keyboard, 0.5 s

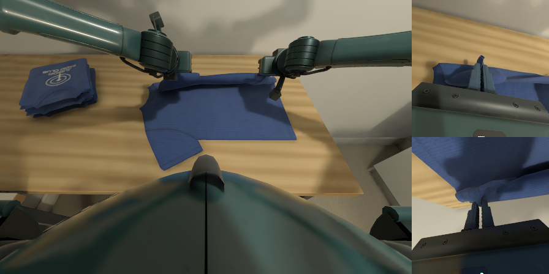R 216 318 510, 0 66 75, -100 0 0, 7. L -91 279 478, 4 61 79, 100 0 -5, 3. Base. Head 0 54. Camera 381, 0 81 58, 100 0 0

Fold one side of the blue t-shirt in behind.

R> d1 f10 s24 i6 L> a1 f23 s50 i3 q1 x2
